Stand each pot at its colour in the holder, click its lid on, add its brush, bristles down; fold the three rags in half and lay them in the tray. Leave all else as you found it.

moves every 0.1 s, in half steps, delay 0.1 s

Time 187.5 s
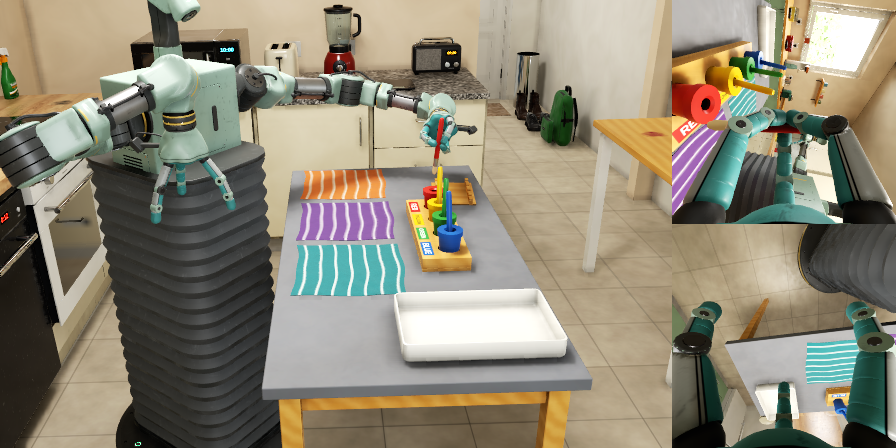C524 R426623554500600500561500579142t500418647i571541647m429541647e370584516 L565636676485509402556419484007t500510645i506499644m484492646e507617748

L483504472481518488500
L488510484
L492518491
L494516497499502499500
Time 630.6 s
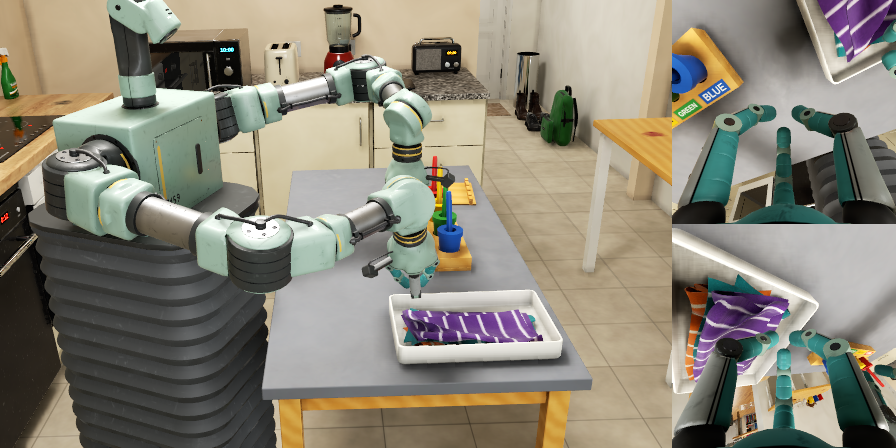C524 R533660534511590542500458591015t500484647i513508647m486508647e468608469 L533647574500600499501499400022t500519647i516490647m483490646e515583643

hold
R496498498
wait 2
R492490497497498500500t500492500i507504500m493504500 L492496500t500508500i507496500m493496500
R485482495493498501500t500483500i515508500m485509500 L486494502t500517500i515492500m486492500
R478470493486498502500t500477500i521512500m480512500 L477492505t500523500i521488500m480489500
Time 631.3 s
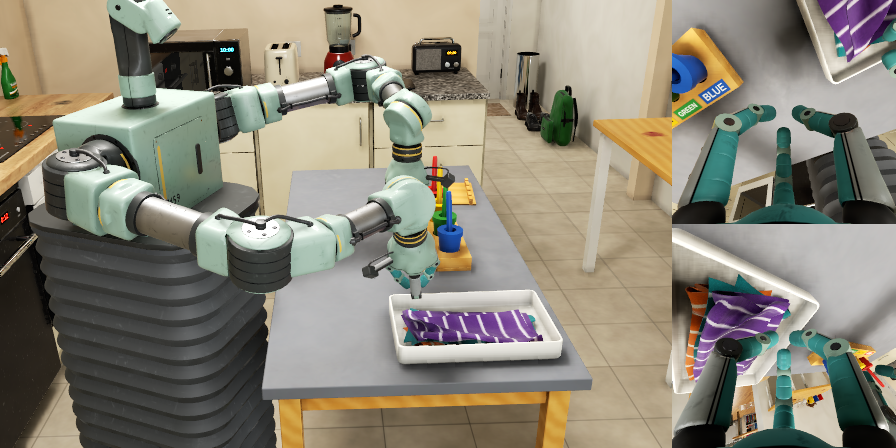C524 R533660534511590541499459591023t500480647i517510647m483510647e468607468 L533647574500600499501499400030t500524647i519489647m480488646e515583643

R471464491483498505500t500475500i523513500m477513500 L473490506t500525500i523487500m477487500
R466460493480498505500t500474500i524514500m476514500 L470488506t500526500i524486500m476486500
R465460491478498506500t500474500i524514500m476514500 L469488507t500526500i524486500m476486500
R464462493478498506500t500476500i524514500m476514500 L469488507t500524500i524486499m476486500
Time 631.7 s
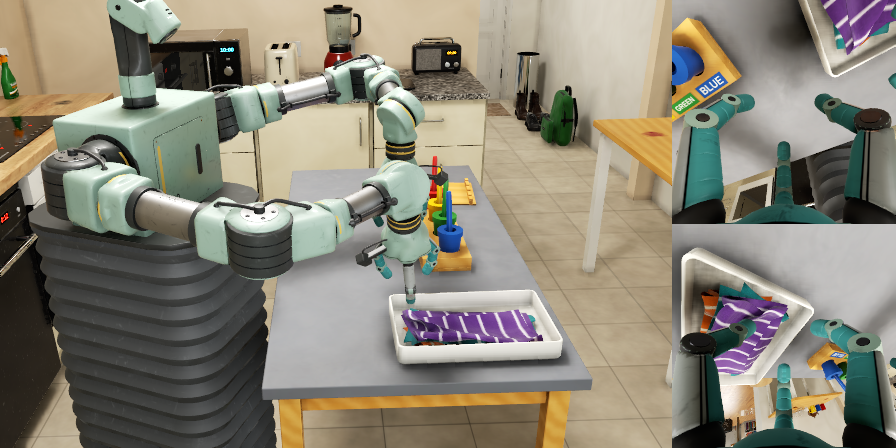C524 R528655532509594532499468595087t500447647i544525647m456526647e469599468 L529646575500600499501499400094t500556647i547473648m453473647e514583645

R459464491478498506500t500477500i523513499m477513499 L470490508t500519500i520489499m480489499
R455468492483498505500i515509499 L468490510i512493499
R449470492486498505500t500491499 L464490511t500508499
R444476492487500504500t500496499 L463488512
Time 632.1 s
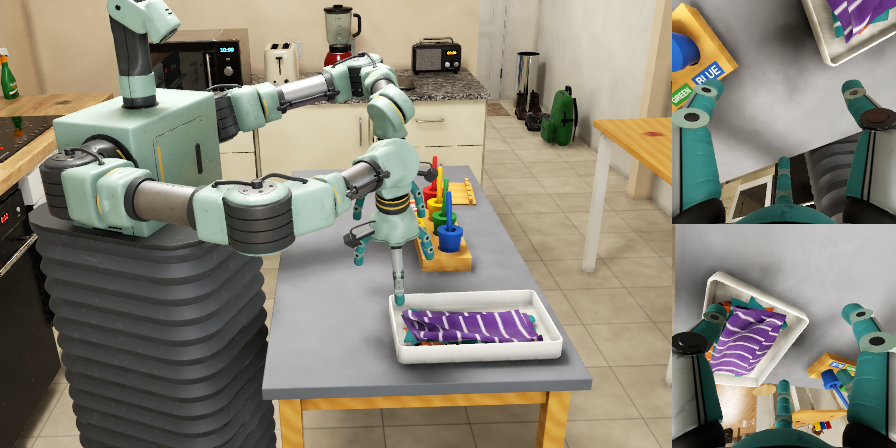C524 R522649531505598521499479598142t500420647i570540647m430540646e469592468 L524645577500600499502499400142t500579647i571459647m429459646e513582647

R441478491489500502500 L461488514t500502499
R438482491491500502500 L464488514
R439484493491500502500 L464490514t500499500
R439486493491500502500 L464490514
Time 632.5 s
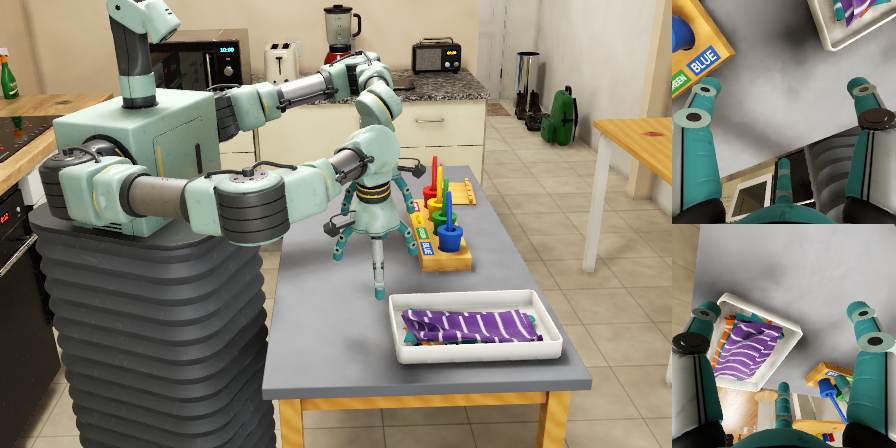C524 R512646529504599515499486599142t500417646i571541647m429541646e466588464 L518643579500600499502499400142t500582646i571459647m429459646e512582650

R438486494490500504500t500501500 L464490514
R438486494490498504500 L462488515
R438486494490500504500 L462490515
R439486493491500502500 L462490515
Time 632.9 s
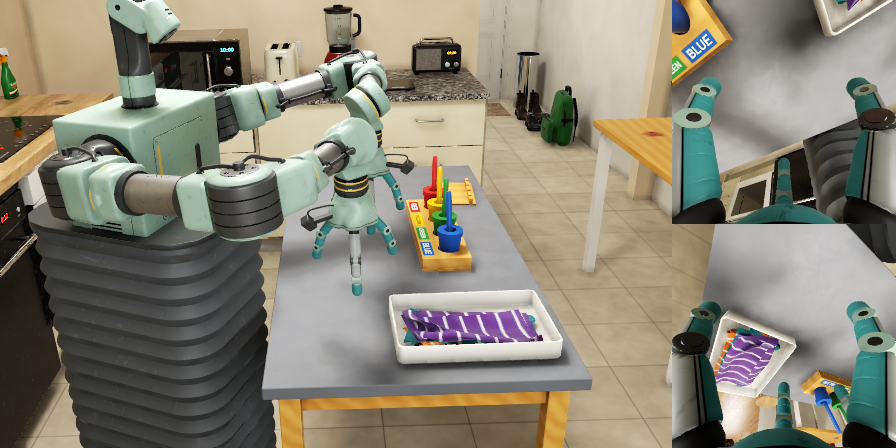C524 R502644528502600509499491600142t500418646i571541647m429541646e465584462 L512642582500600499501499400142t500582646i571459647m429459646e510581653

R439486493491500502500 L464490514
R439486493491498502500 L464488514
R439486493491500502500 L465490512
R448488493491500502500 L470490511
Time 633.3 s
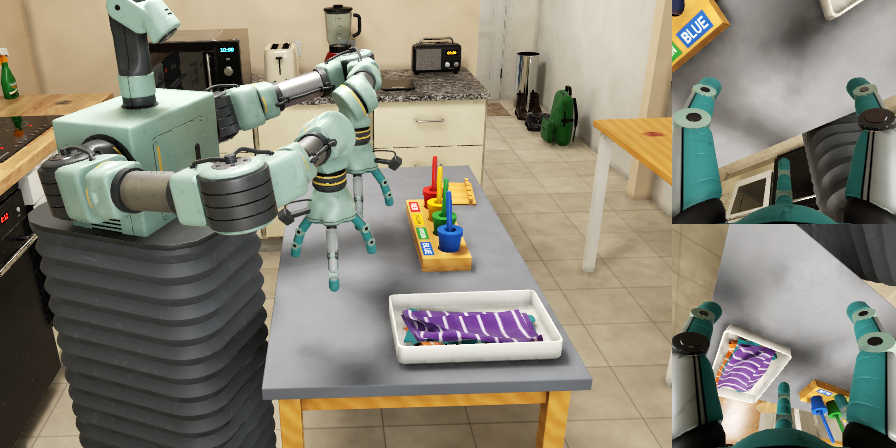C524 R492642527501600503499497600142t500418646i571541647m429541646e463581461 L507640585500600499501499400142t500582646i571459647m429459646e509581655

R458490495494500503500 L476492509
L483494505
R487496498499500501500
hold
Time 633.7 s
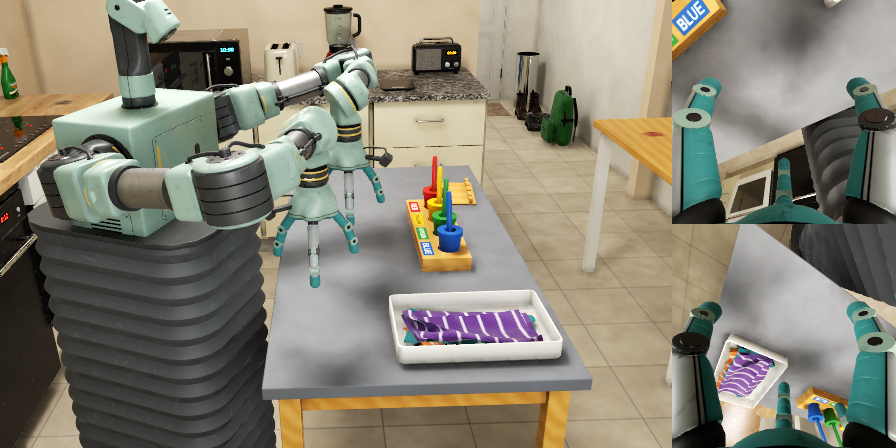C524 R486641526500600500499500600142t500418646i571541647m429541646e462580460 L503640586500600499501499400142t500582646i571459647m429459646e508581656

R496498498
hold
hold
hold
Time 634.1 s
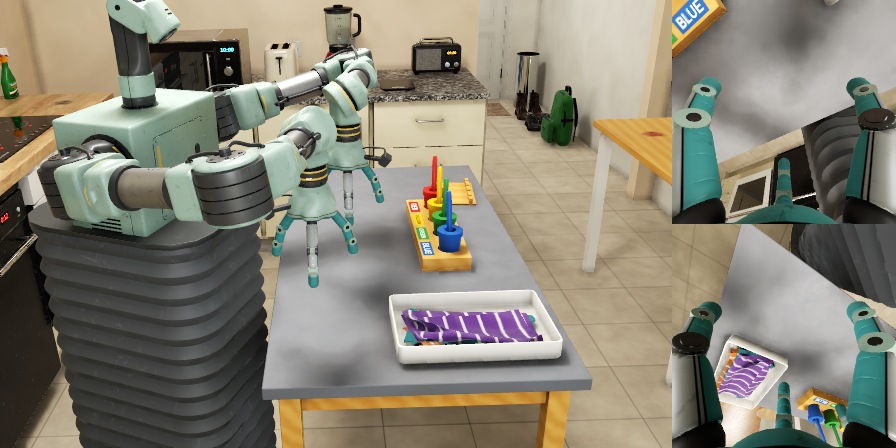C524 R486641526500600500499500600142t500418646i571541647m429541646e462580460 L503640586500600499501499400142t500582646i571459647m429459646e508581656

hold
hold
hold
hold
